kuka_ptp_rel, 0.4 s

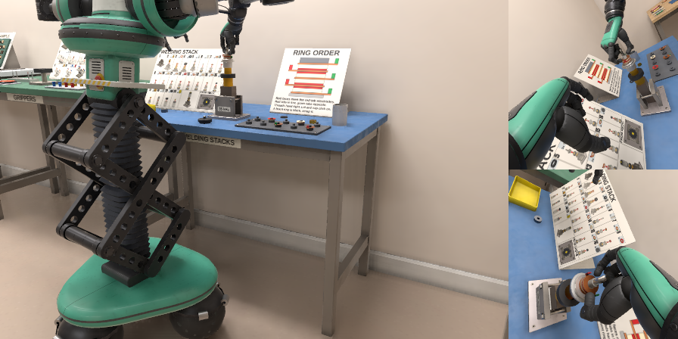R joints 108 51 -97 115 92 -48 3, 473 -48 994, 6 2 -100, 48 87 5, 19, tips 17 23 107, 17 69 108, 6 44 64, -10 43 57, -22 41 52. L joints -4 93 12 119 138 -40 -52, 455 216 1039, 21 -37 -91, -46 78 -42, 47, tips 15 -4 125, 15 -90 125, 7 -43 74, -10 -40 66, -22 -39 60. Torso joints 241. Base. Camera -790 -1147 1049, 76 58 -30, 61 -79 -1

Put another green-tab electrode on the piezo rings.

R: PTP_REL {A1 0.30, A2 -0.10, A3 0.32, A4 -0.14, A5 0.45, A6 -0.41, A7 -0.06}
R: GRIP(21.4)
R: SET_thumb({thumb_x 0.0, thumb_y -1.8, thumb_z -0.1})
R: SET_index({index_x 0.0, index_y 1.5, index_z 0.0})
L: GRIP(47.8)
